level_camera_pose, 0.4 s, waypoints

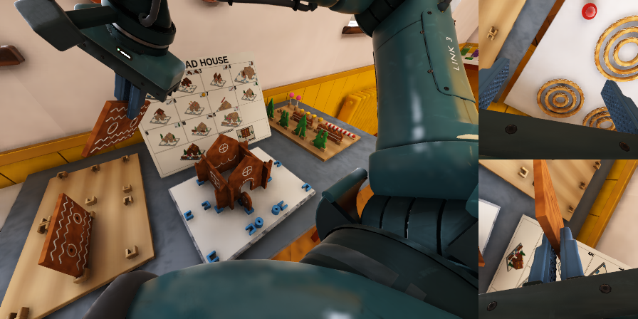R -190 121 261, -57 81 15, -80 -58 13, 7. L -498 70 -14, 1 100 2, -61 2 -79, 105. Base. Head -32 43. Camera 364, 0 68 73, 100 0 0
R453530315443581515420442513007 L376517246501600502439502421105 B500500500 E500500

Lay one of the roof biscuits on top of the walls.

R457532316456589511420455540007 L374518245500600500439500421105
